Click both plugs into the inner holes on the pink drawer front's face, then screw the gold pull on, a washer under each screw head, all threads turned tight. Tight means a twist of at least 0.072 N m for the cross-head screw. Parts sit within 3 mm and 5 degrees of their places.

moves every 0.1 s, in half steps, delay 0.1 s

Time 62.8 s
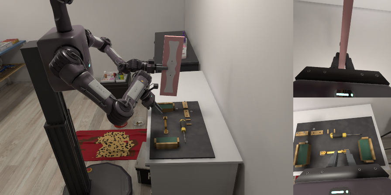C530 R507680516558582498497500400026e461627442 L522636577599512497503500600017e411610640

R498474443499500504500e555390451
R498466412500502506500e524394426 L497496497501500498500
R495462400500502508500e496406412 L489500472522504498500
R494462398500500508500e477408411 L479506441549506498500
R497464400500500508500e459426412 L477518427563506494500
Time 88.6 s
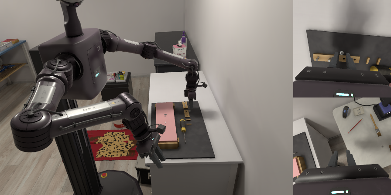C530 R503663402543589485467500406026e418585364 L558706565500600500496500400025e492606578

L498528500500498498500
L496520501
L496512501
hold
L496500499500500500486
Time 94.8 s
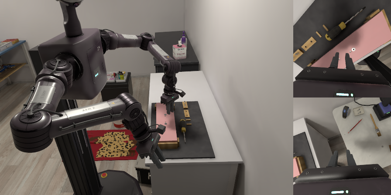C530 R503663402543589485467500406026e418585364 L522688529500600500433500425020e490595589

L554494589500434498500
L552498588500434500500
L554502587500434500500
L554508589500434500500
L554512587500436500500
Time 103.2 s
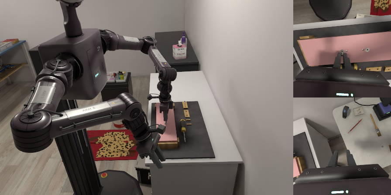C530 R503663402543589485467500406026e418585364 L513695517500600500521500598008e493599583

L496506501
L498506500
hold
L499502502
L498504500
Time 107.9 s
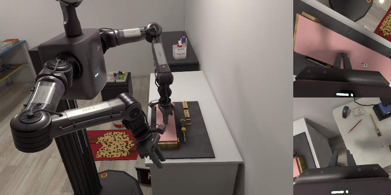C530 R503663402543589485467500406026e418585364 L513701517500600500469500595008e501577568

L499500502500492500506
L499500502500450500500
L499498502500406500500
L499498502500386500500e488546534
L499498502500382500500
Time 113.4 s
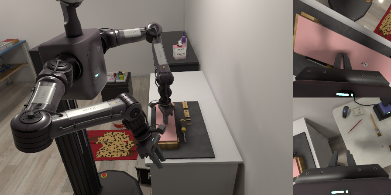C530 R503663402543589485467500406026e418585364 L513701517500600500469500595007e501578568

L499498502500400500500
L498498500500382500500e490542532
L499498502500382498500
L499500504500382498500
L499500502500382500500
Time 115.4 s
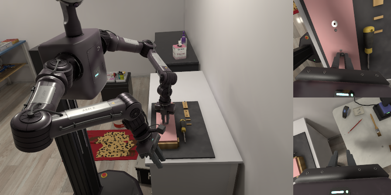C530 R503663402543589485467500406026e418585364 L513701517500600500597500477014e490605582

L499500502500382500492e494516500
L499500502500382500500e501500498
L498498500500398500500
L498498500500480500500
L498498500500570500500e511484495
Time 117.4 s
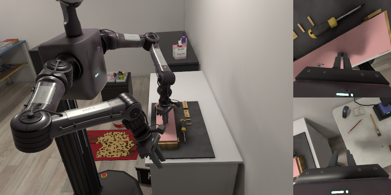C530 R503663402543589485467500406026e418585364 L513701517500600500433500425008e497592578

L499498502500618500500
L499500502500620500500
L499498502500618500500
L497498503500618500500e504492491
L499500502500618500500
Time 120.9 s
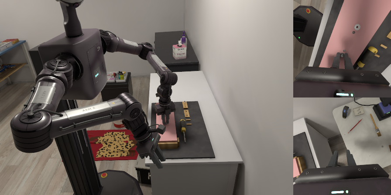C530 R503663402543589485467500406026e418585364 L513701517500600500586500552014e489608583

L498498500500480500500
L498500500500570500500e511484495
L499498502500610500500
L499498502500618500500
L498500500500618500497
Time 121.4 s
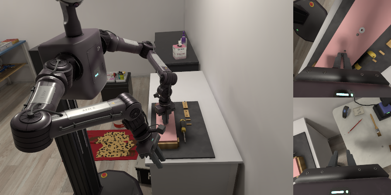C530 R503663402543589485467500406026e418585364 L513701517500600500593500537008e490606582

L498500500500618500500e513476493
L498498500500618500500
L498498500500618500500
L498498500500618500500
L498498500500618500500
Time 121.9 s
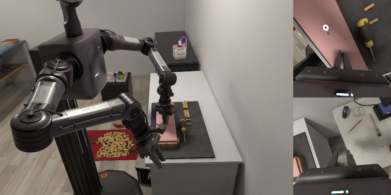C530 R503663402543589485467500406026e418585364 L513701517500600501574500433007e493600581

L499498502500618500500
L499498502498618500500
L499500502500618500500
L499500502500618500500
L499498502500618500500
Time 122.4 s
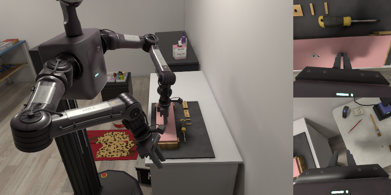C530 R503663402543589485467500406026e418585364 L513701517500600500472500404007e495595579

L499498502500618500500e512470484
L499500502500618500500
L499498502500618500500
L497498503500618500500
L499498502500618500500e507482486
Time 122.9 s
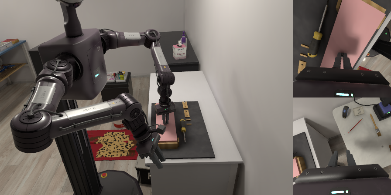C530 R503663402543589485467500406026e418585364 L513701517500600500401500483007e498587575

L499498502500618500500e502496493
L499500502500618500500
L499500502500614500500
L499498502500606500500e512458466
L499498502500570500500e511458462
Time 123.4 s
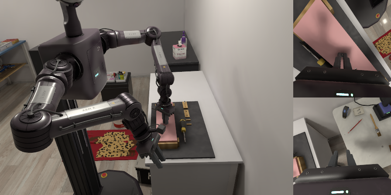C530 R503663402543589485467500406026e418585364 L513701517500600500441500581007e500583572

L500498502500528500500
L499498502
hold
L499498502500496500507
L499498502500460500500
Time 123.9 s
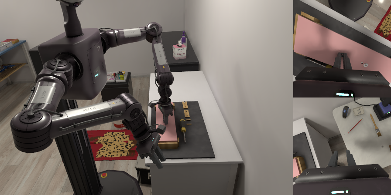C530 R503663402543589485467500406026e418585364 L513701517500600500469500595007e501577568

L499498502500412500500
L498500500500388500500e490546532
L499500502500384500500
L499500504500382500500
L499498502500382498500
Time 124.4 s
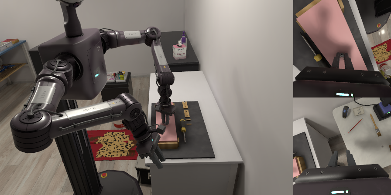C530 R503663402543589485467500406026e418585364 L513701517500600500407500537014e499587575

L498498500500382500500
L498500500500382500500
L498500500500382500500
L499500502500382500500
L499498502500382500500
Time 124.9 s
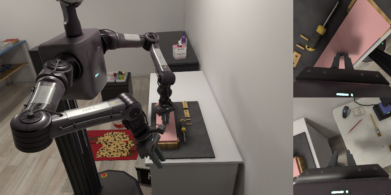C530 R503663402543589485467500406026e418585364 L513701517500600500419500441014e496593579

L499498502500382500500
L499500502500382500500e496512501
L498500500500382500500
L498498500500382500500
L497500503500382500500
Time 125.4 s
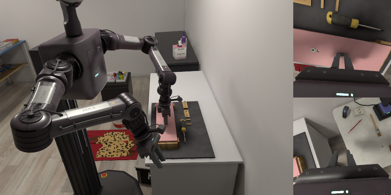C530 R503663402543589485467500406026e418585364 L513701517500600500517500401014e493599581

L499500502500382500500
L498498500500382500500e495516497
L498498500500382500500
L498498500500382500500
L499500502500382500500
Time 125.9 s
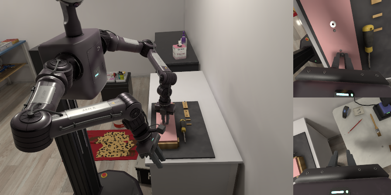C530 R503663402543589485467500406026e418585364 L513701517500600500596500472014e491605582

L499500502500382500492
L499500502500382500500e501504496
L499498502500388500500
L500498500500462500500e505494495
L498498500500556500500
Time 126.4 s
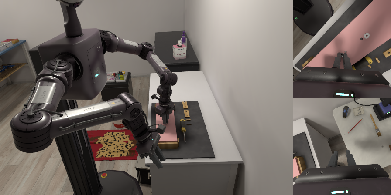C530 R503663402543589485467500406026e418585364 L513701517500600500569500573008e489609583

L498498500500606500500
L498498500500618500500
L498498500500618500500
L498498500500618500500e514474492
L498498500500618500500
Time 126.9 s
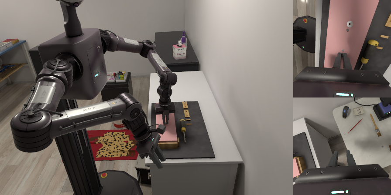C530 R503663402543589485467500406026e418585364 L513701517500600500600500498008e491604582

L499498502500618500500
L498498500500618500500
L499498502500618500500
L499498502500618500500
L497498503500618500500
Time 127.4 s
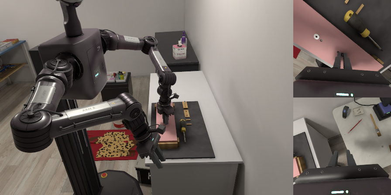C530 R503663402543589485467500406026e418585364 L513701517500600500542500409008e494598580

L496498501500618500500
L499498502500618500500
L499498502500618500500
L499498502500620500500e512470484
L499498502500620500500
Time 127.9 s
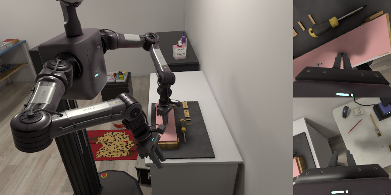C530 R503663402543589485467500406026e418585364 L513701517500600500437500422008e496592578

L499498502500618500500
L499498502500618500500
L499498502500618500500
L499498502500618500500e502496493
L499498502500618500500
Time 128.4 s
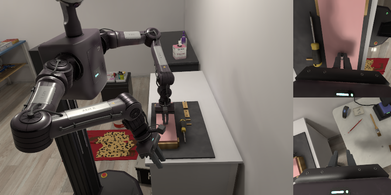C530 R503663402543589485467500406026e418585364 L513701517500600500403500523008e499585574

L499498502500614500500
L499500502500610500500e512466466
Re504502499 L499498502500580500500e513458462
L499498502500534500500
hold
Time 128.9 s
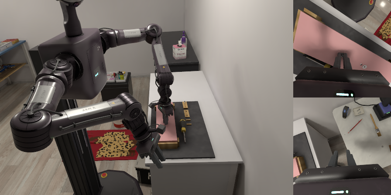C530 R503663402543589485467500406026e418585364 L513701517500600500466500594008e501578569

L499498502500500500500
hold
L499498502500500500506
L499498502500468500500
L499498502500420500500
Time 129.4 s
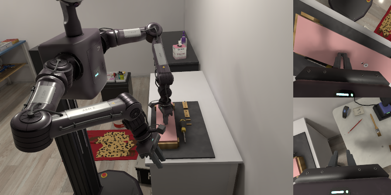C530 R503663402543589485467500406026e418585364 L513701517499600500469500595008e501578568

L498498500500392500500e491538529
L499498502500384500500e488548532
L499500504500382500500
L499500502500380500500
L498500500500382500500
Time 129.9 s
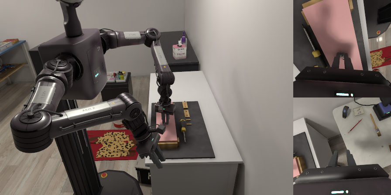C530 R503663402543589485467500406026e418585364 L513701517499600500405500531014e498587575

L498500500500382500500
L498498500502382500500
L499498502502382500500
L499500502500382498500
L499500502500382498500e491520506
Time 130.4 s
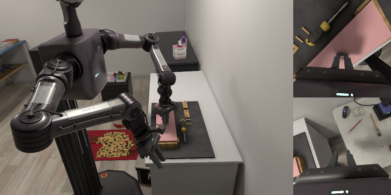C530 R503663402543589485467500406026e418585364 L513701517500600500431500428014e495595579

L499498502500382500500e496512501
L498498500500382500500
L498500500500382500500
L498500500500382500500e492520502
L499500502500382500500
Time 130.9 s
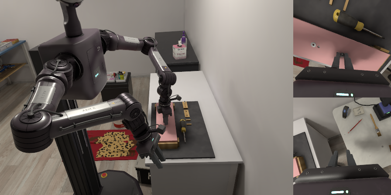C530 R503663402543589485467500406026e418585364 L513701517500600500535500406014e493601581

L498498500500382500500
L497500503500382500500
L499500502500382500500e492518500
L499500502500382500500
L498498500500382500493
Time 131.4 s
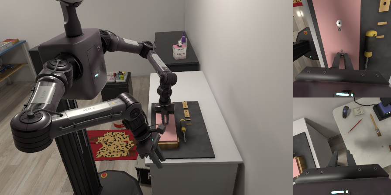C530 R503663402543589485467500406026e418585364 L513701517500600500599500490014e490606582

L499498502500382500500e495514497
L498498500500382500500e503498497
L498498500500444500500
L498498500500540500500
L498500500500600500500
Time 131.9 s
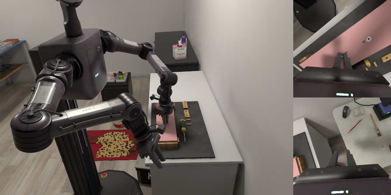C530 R503663402543589485467500406026e418585364 L513701517500600500568500574008e489608583

L498500500500616500500
L499498502500618500497e513476495
L499500502500618500500
L499500502500618500500
L498498500498618500500
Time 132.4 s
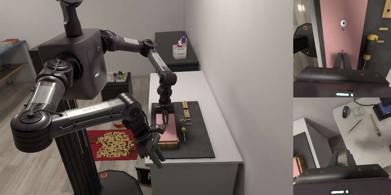C530 R503663402543589485467500406026e418585364 L513701517500600501595500469008e492602581

L498498500500618500500e514474490
L498500500500618500500
L498498500500618500500
L498498500500618500500
L499500502500618500500
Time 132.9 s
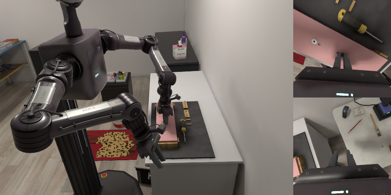C530 R503663402543589485467500406026e418585364 L513701517500600500525500403007e495597580

L499500502498618500500
L499498502498618500500
L499498502500618500500
L499500502500618498500
L499498502500618500500
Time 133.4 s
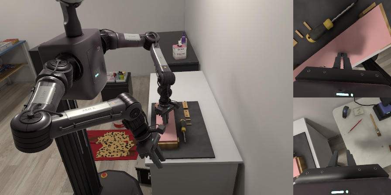C530 R503663402543589485467500406026e418585364 L513701517500600500424500435007e497591577

L497498503500618500500e512466476
L499500502500618500500e510472481
L499500502500618500500e502498493
L499498502500618500500
L499498502500616500500
